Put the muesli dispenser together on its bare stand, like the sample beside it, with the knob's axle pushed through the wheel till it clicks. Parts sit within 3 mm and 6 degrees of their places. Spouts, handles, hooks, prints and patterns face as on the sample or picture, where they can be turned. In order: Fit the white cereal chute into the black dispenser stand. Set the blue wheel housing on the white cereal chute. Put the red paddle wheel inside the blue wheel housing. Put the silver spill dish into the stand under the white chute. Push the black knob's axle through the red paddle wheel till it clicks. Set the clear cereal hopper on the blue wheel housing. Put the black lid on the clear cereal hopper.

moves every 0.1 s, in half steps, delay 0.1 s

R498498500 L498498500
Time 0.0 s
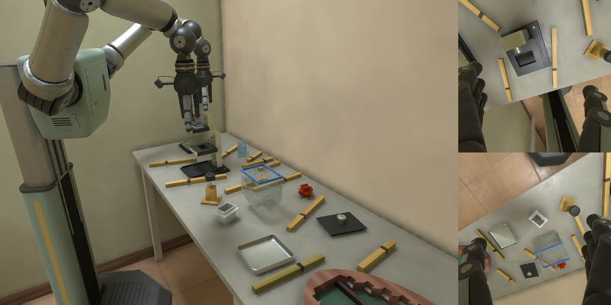C522 R466567487501600500493500600126t500425645i523574647m500574647r477574647e424479426 L470581593500600500508500400126t500576645i523426647m500426647r477426647e412490636

B499501495
B497504482
B495508465
R494498498 B493512450
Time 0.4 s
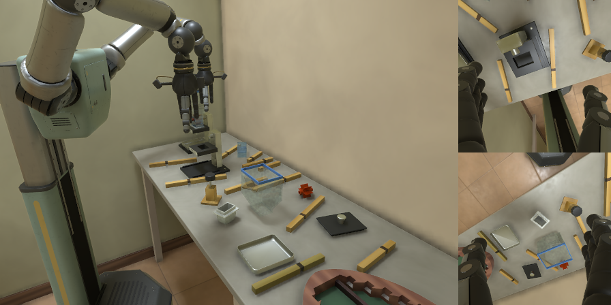C522 R464567484500600500496500600126t500425645i523574647m500574647r477574647e421479425 L472581590500600500504500400126t500576645i523426647m500426647r477426647e413490635

B491514439
B490515433
B490515434
B491514438
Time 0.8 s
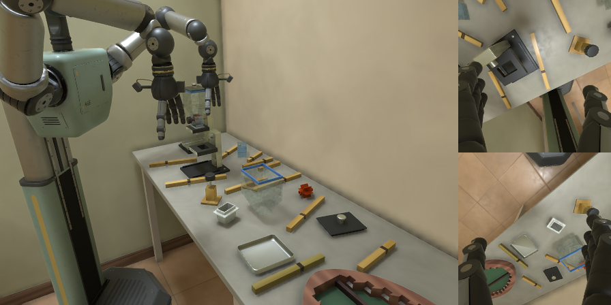C522 R451567469501600500515500599126t500425645i523574647m500574647r477574647e400479420 L478581572500600500486500401126t500576645i523426647m500426647r477426647e428490628

B492512448
B495509462
L498500500 B497505479
hold
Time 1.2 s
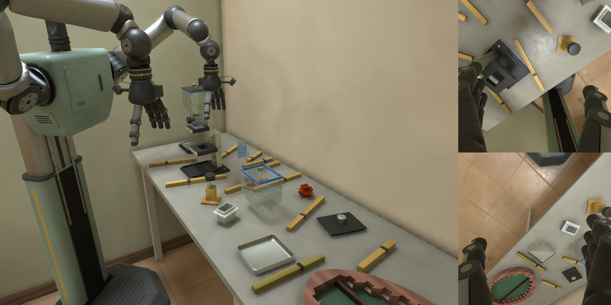C522 R439567460501600500529499596126t500425645i523574647m500574647r477574647e380479418 L481581559500600501472501404126t500576645i523426647m500426647r477426647e441490620

hold
hold
hold
hold
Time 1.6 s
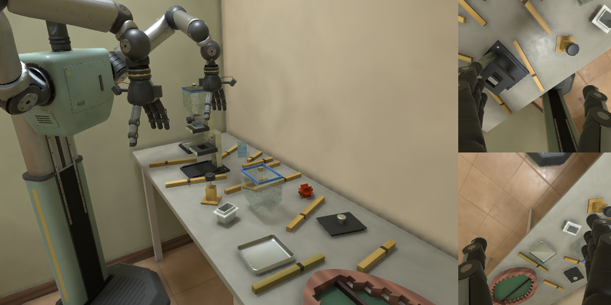C522 R439567460501600500529500596126t500425645i523574647m500574647r477574647e378479418 L481581558500600501472500404126t500576645i523426647m500426647r477426647e442490619

hold
hold
hold
L482500496500486500500t500498500i500502500m500502500r500502500
L464502489500474500500t500495500i500505500m500505500r500505500
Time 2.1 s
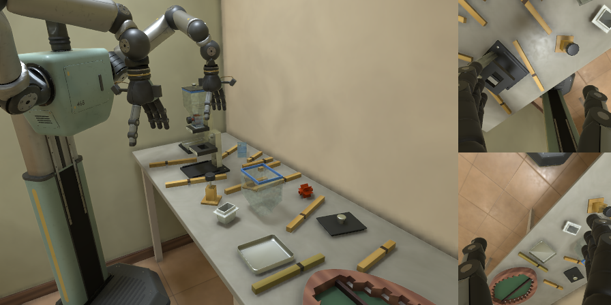C522 R439567460501600500529500596126t500425645i523574647m500574647r477574647e378479418 L481581558500600500472500404126t500576645i523426647m500426647r477426647e441490619

L456506485500468500500t500492500i500508500m500508500r500508500
L456508481500464500500t500490500i500510500m500510500r500510500
L460512477500462500500t500490500i500510500m500510500r500510500
L467514473500464500500t500491500i500511500m500511500r500511500
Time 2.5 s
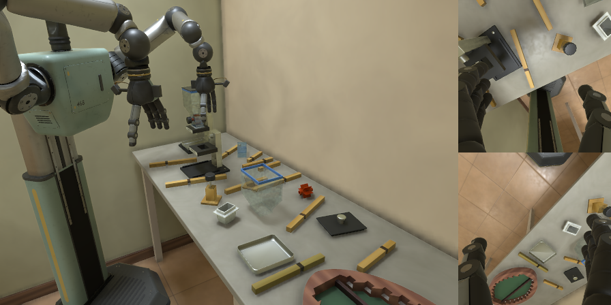C522 R439567460501600500529500596126t500425645i523574647m500574647r477574647e378479418 L473582555500600500495500400115t500568645i523435647m500435647r477435647e442492620

L473518467500464500500t500493500i500511500m500511500r500511500
L477522468500464500500t500494500i500511500m500511500r500511500
L483522466500464500500t500494500i500510500m500510500r500510500e519506468
L489524464500464500500t500493500i500504500m500504500r500504500e519506464
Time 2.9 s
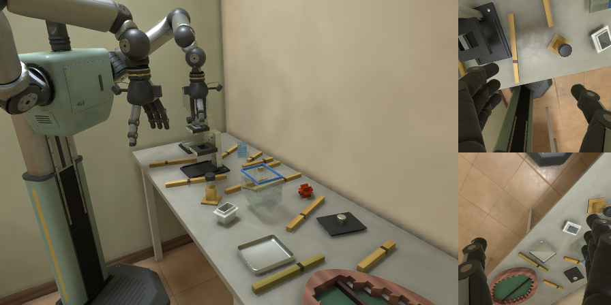C522 R439567460501600500529500596126t500425645i523574647m500574647r477574647e378479418 L468586548500600501522500402093t500559646i523448647m500448647r477448647e445493616

L495526462500464500500t500492499i500504500m500504500r500504500e521510460
L497528464500462500500t500491499
L501526464500464500500t500496500i500504500m500504500r500504500
L503526464498464500500t500501500i500501500m500501500r500501500
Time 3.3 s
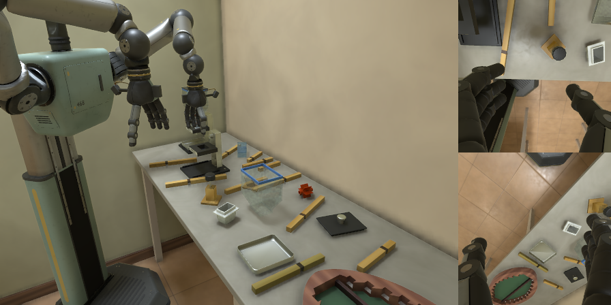C522 R439567460501600500529500596126t500425645i523574647m500574647r477574647e378479418 L466592541500600501547501412079t500551645i523454647m500454647r477454647e449495608

L507526464498464500500t500499500
L509526466500464500500t500498500i500501500m500501500r500501500
L509526466500464498500t500487500i500506500m500506500r500506500
L509526466500464498500t500498500i500500499m500500499r500500499
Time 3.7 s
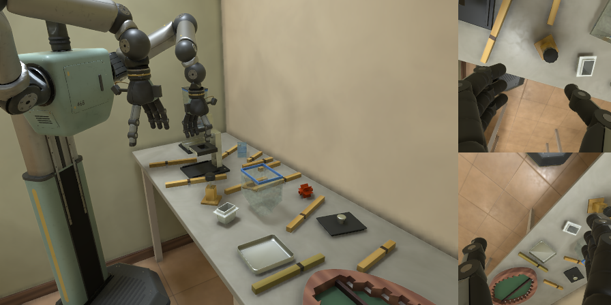C522 R439567460501600500529500596126t500425645i523574647m500574647r477574647e378479418 L468598533499600500570501428077t500550645i523455647m500455647r477455647e453500600

L511528466500464500500t500499500i500499500m500499500r500499500
L513528466500464500500i500497500m500497500r500497500
L515526466498464498500e511520462
L515526468498464498500
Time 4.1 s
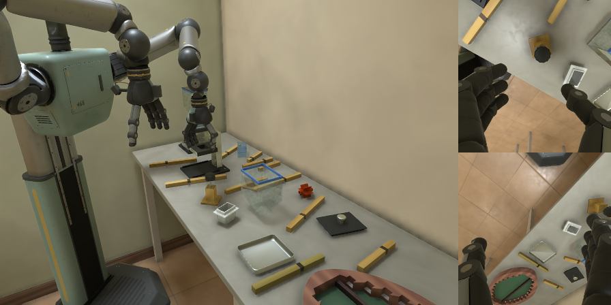C522 R439567460501600500529500596126t500425645i523574647m500574647r477574647e378479418 L471605525500600501586501450072t500546645i523456647m500456647r477456647e457505592

L515526468500464500500
L515526468500464500500
L517526468500464500500
L517526468498464498500
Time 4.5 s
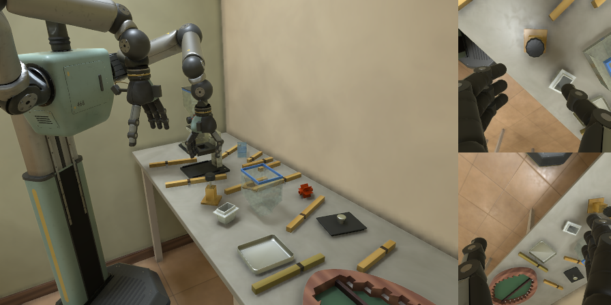C522 R439567460501600500529500596126t500425645i523574647m500574647r477574647e378479418 L474611518500600501597500475073t500546645i523456647m500456647r477456647e459510584

L517524470498464498500
L517526470500464500500
L519528470500464500500
L519526470500464498500
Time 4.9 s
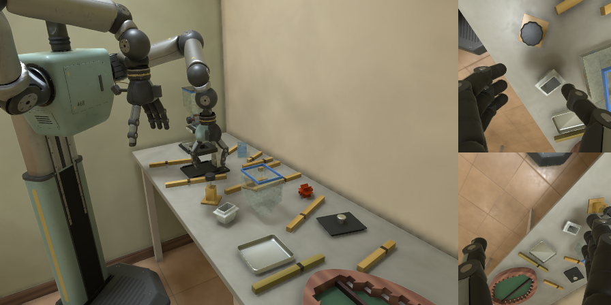C522 R439567460501600500529500596126t500425645i523574647m500574647r477574647e378479418 L478617511500600500600500502073t500546645i523456647m500456647r477456647e460516577

L519526470500464498500
L519526470498464500500
L521526472498464500500
L521526472500464498500
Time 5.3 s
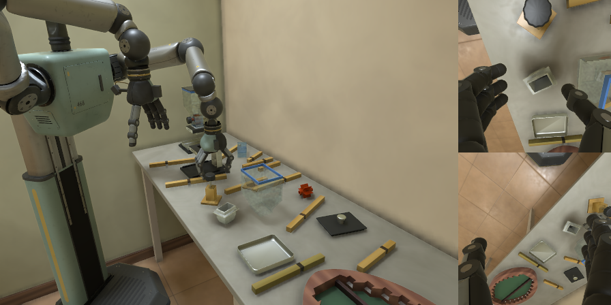C522 R439567460501600500529500596126t500425645i523574647m500574647r477574647e378479418 L483623504500600500596500529073t500546645i523456647m500456647r477456647e461523569

L521526472500464498500
L521528470498464500500
L521528472498464500500
L518528474500464498500
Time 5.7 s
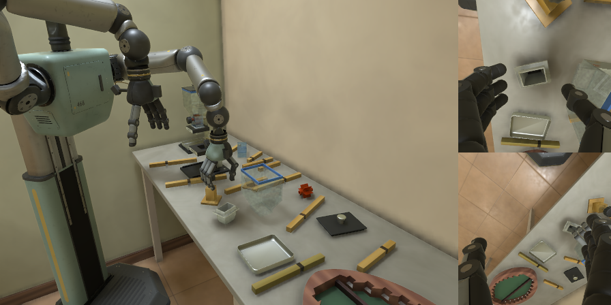C522 R439567460501600500529500596126t500425645i523574647m500574647r477574647e378479418 L488629497499600500584500554073t500546645i523456647m500456647r477456647e460530560

L516528478500466498500
L514526484500472500500
L508516492498482500500
hold
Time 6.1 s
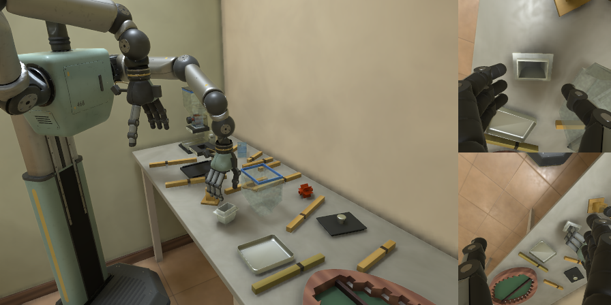C522 R439567459501600500529500596126t500425645i523574647m500574647r477574647e378479418 L492636492499600501568500573073t500546645i523456647m500456647r477456647e457537552

hold
hold
hold
hold
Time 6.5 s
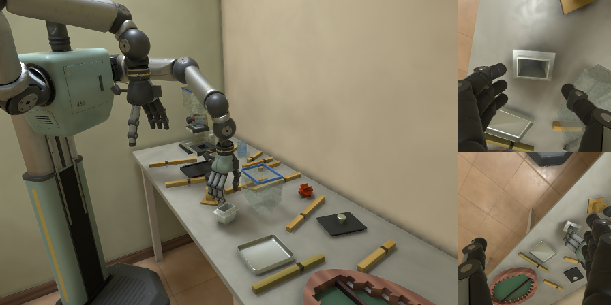C522 R439567460501600500529500596126t500425645i523574647m500574647r477574647e378479418 L492637492500600500566500575073t500546645i523456647m500456647r477456647e457538552

hold
L496498504
hold
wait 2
L496516504
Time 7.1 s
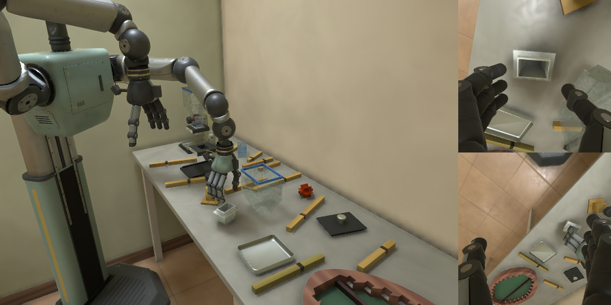C522 R439567460501600500529500596126t500425645i523574647m500574647r477574647e378479418 L492637492500600500566500575073t500546645i523456647m500456647r477456647e457538552

L494534504
L492550502e492524484
L492554500500500498500e490530482
L492548502
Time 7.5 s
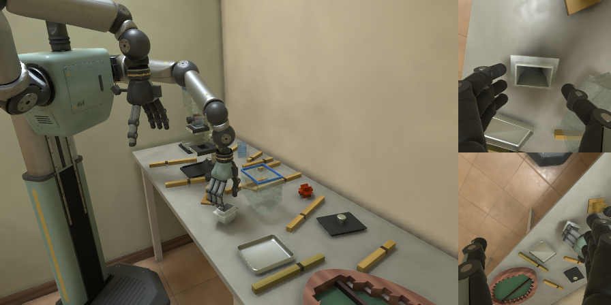C522 R439567460501600500529500596126t500425645i523574647m500574647r477574647e378479418 L491645492500600500566500575073t500546645i523456647m500456647r477456647e456541551

L496536504
L498518504
L498504502
hold
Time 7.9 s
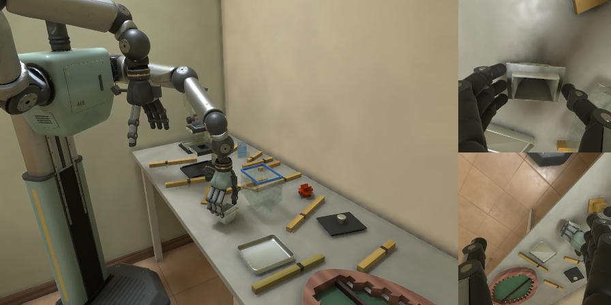C522 R439567460501600500529500596126t500425645i523574647m500574647r477574647e378479418 L491652492500600500566500575073t500546645i523456647m500456647r477456647e455546549

hold
Lt500499500i500502500m500502500r500502500
Lt500495500i500505500m500505500r500505500
Lt500492500i500509500m500509500r500509500
Lt500494500i500505500m500505500r500505500
hold
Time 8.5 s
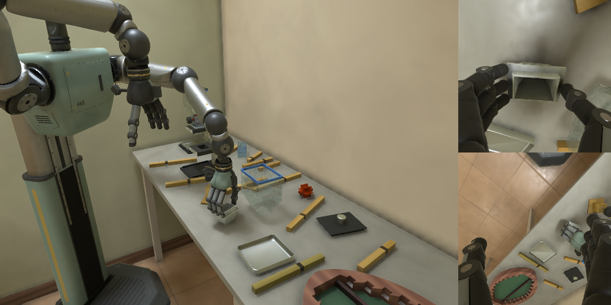C522 R439567459501600500529499596126t500425645i523574647m500574647r477574647e378479418 L491652492500600500566500575065t500543645i523460647m500460647r477460647e455546549

Lt500491498i500505499m500505499r500505499
Lt500486497i500508499m500507499r500508499
Lm500507499
L498494504t500487498i500508499m500509499r500509499
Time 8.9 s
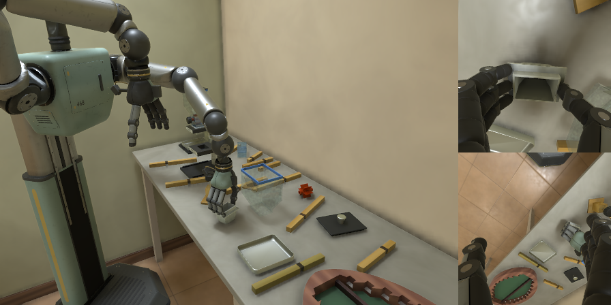C522 R439567459501600500529499596126t500425645i523574647m500574647r477574647e378479418 L491652492500600500566500575058t500538645i523463646m500463646r477462647e455546549

L496476504
L496454504500496500500
L494430510500488500500
L492408516500480500500
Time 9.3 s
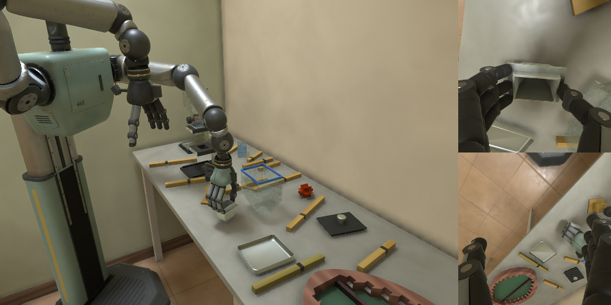C522 R439567459501600500529499596126t500425645i523574647m500574647r477574647e378479418 L490647492501600500565500576058t500538645i523463646m500463647r477463647e456543551

L486398526500476502500e513432538
L479400540500472502500e511416548
L473408557500470500500e509412564
L467420569500472502500e505422574
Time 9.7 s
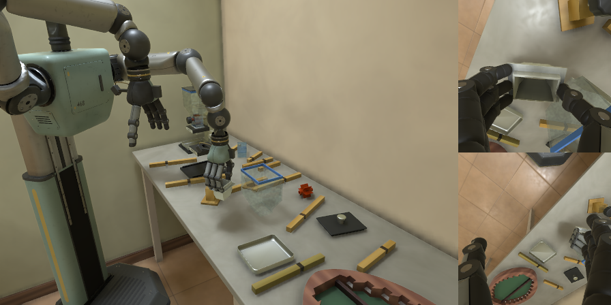C522 R439567459501600500529499596126t500425645i523574647m500574647r477574647e378479418 L488626497501600500551500586058t500538645i523463646m500463647r477463647e460528561

L460434585500472502500e504444588
L458448593500470502500e500454594
L458464599502470502500e494460596
L460476601502472502500e490472596
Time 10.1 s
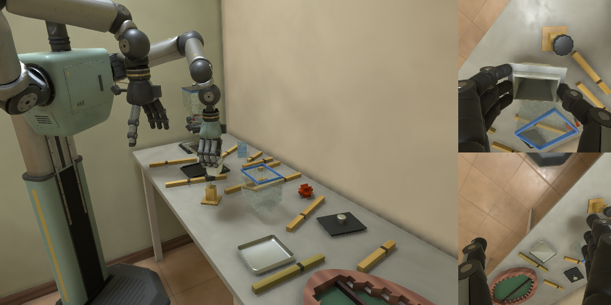C522 R439567460501600500529499596126t500425645i523574647m500574647r477574647e378479418 L481612514501600500531500595058t500538645i523463646m500463647r477463647e460514581

L460484605500472502500e488490602
L462492605500472502500e484500604
L464500605500472502500e478504600
L466504605502472500500e474512600
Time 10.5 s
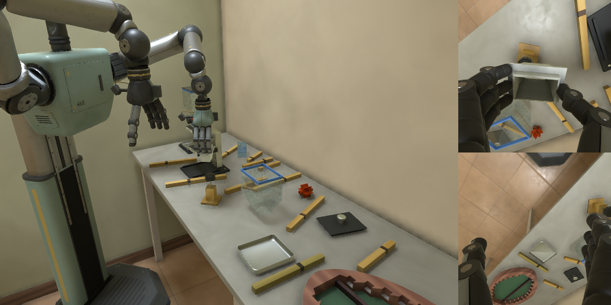C522 R439567460501600500529499596126t500425645i523574647m500574647r477574647e378479418 L472608536500600500510500600058t500538645i523463646m500463647r477463647e457510604

L468508607502472500500e466506595
L472510607500470502500e456500593
L476512608500470502500e450510593
L480516608500472500500e446526593
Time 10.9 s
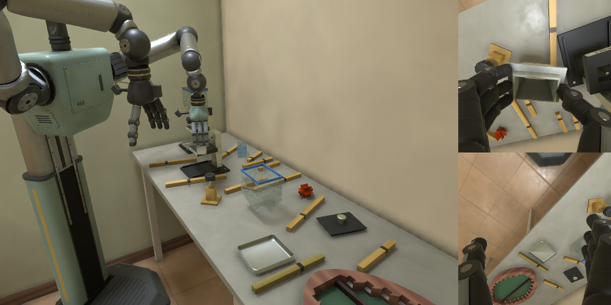C522 R439567460501600500529500596126t500425645i523574647m500574647r477574647e378479418 L466610559500600500488500599058t500538645i523463646m500463647r477463647e449511626

L486518608500472500500
L492518606502472500500
L498518600502474500500
L506516594500476500500
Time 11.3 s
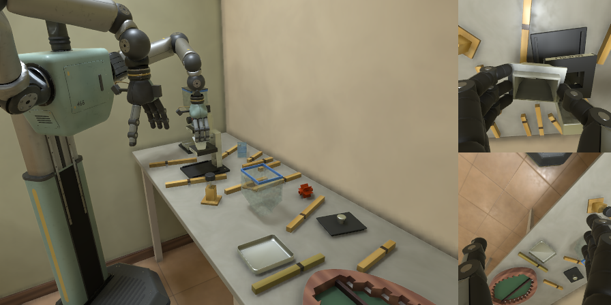C522 R439567460501600500529500596126t500425645i523574647m500574647r477574647e378479418 L463614582500600499467501594058t500538645i523463646m500463647r477463647e436519646

L509512576500480500500
L507508554502484500500
L504504526502492500500
hold
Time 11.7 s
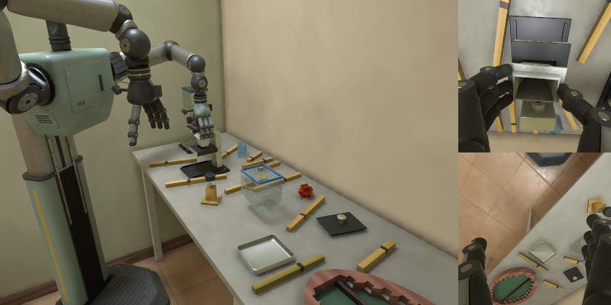C522 R439567460501600500529500596126t500425645i523574647m500574647r477574647e378479418 L464617599500600499453501588058t500538645i523463646m500463647r477463647e424527657

hold
hold
hold
hold
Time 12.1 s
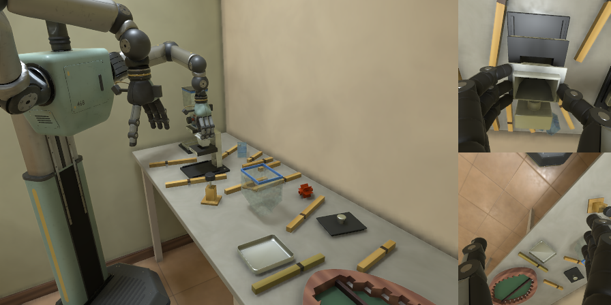C522 R439567460501600500529500596126t500425645i523574647m500574647r477574647e378479418 L465617600500600500452500588058t500538645i523463647m500463647r477463647e424527658

L498496498
L498496496
hold
hold
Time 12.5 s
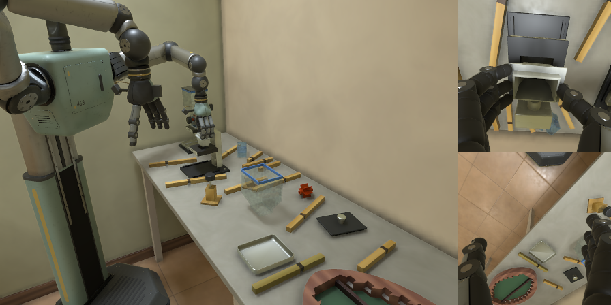C522 R439567460501600500529500596126t500425645i523574647m500574647r477574647e378479418 L465617600500600500452500588058t500538645i523463647m500463647r477463647e424527657

hold
L492510498500498500500
L488522498498496500500
L490530498
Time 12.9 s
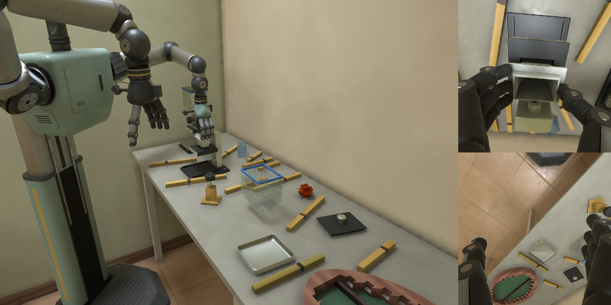C522 R439567460501600500529500596126t500425645i523574647m500574647r477574647e378479418 L464619600500600500451500587058t500538645i523463647m500463647r477463647e424528657

L494534498
L498534500
L498532500
L498528498
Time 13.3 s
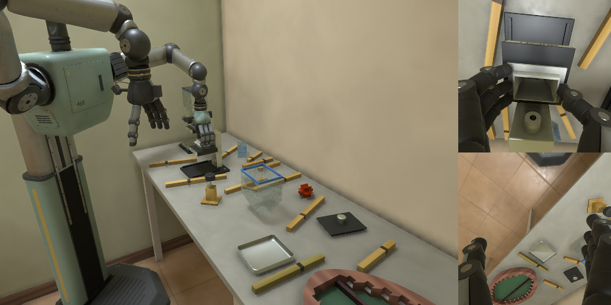C522 R439567460501600500529500596126t500425645i523574647m500574647r477574647e378479418 L463627600500600499451501587057t500538645i523463647m500463647r477463647e425530657

L498522498
L498512500
hold
L498504500
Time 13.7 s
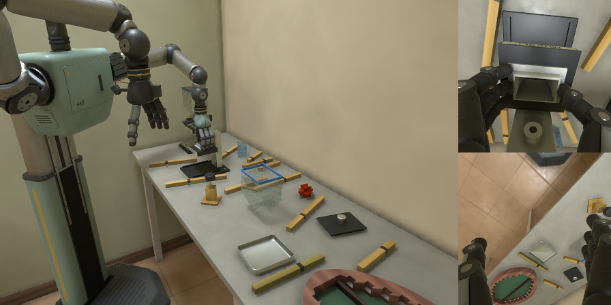C522 R439567460501600500529500596126t500425645i523574647m500574647r477574647e378479418 L463630600500600499451501587058t500538645i523463646m500463647r477463646e426531657

hold
L500500500500500500500
hold
hold
hold
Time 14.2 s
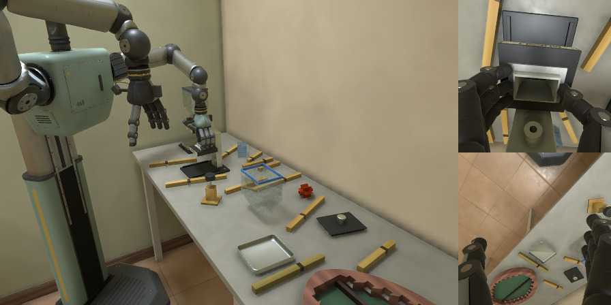C522 R439567460501600500529500596126t500425645i523574647m500574647r477574647e378479418 L463630600500600499451501587058t500538645i523463646m500463647r477463646e426531657

L498498500
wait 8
Lt500493499i500504499m500505499r500505499
Lt500499500i500501500m500501500r500501500
Lt500501500i500499500m500499500r500499500
hold
Lt500501500i500498500m500498500r500498500
Lt500501500i500498500m500498500r500498500
Lt500505500i500495500m500495500r500495500
Lt500510500i500492500m500492500r500492500
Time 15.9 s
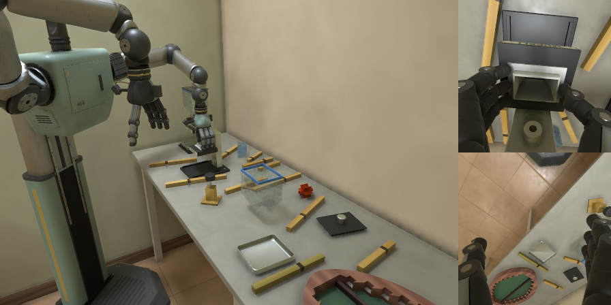C522 R439567460501600500529500596126t500425645i523574647m500574647r477574647e378479418 L464630600500600499451501587061t500540645i523461646m500461647r477461647e426531657

Lt500515500i500489500m500490500r500490500
Lt500516500i500491500m500491500r500491500
Lt500508500
Lt500501500
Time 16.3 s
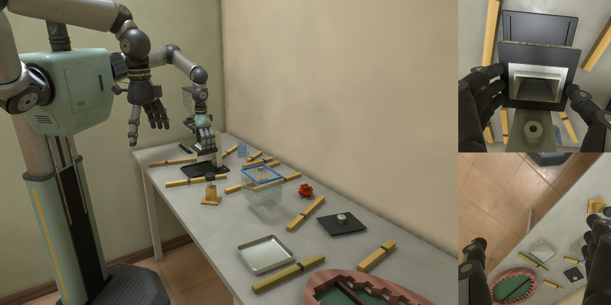C522 R439567460501600500529500596126t500425645i523574647m500574647r477574647e378479418 L464630600500600499451501587086t500554645i523451647m500451647r477451647e426531657

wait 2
L496490498t500498500
L496474500
L498452502500502500500t500499500
L502428504500508500500
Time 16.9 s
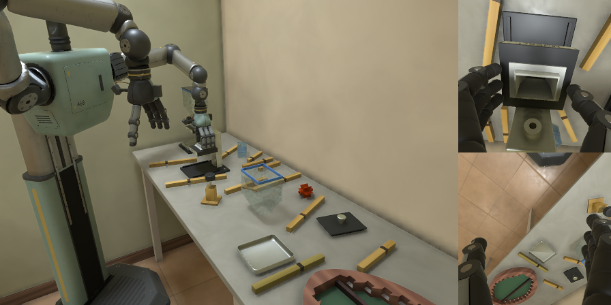C522 R439567460501600500529500596126t500425645i523574647m500574647r477574647e378479418 L463628600500600499451501587086t500553645i523450647m500449647r477449647e425531657

L510418510500512500500
L520420518500514500500e494470498
L528430525502514500500e496452496
L543442539502516500500e498450492
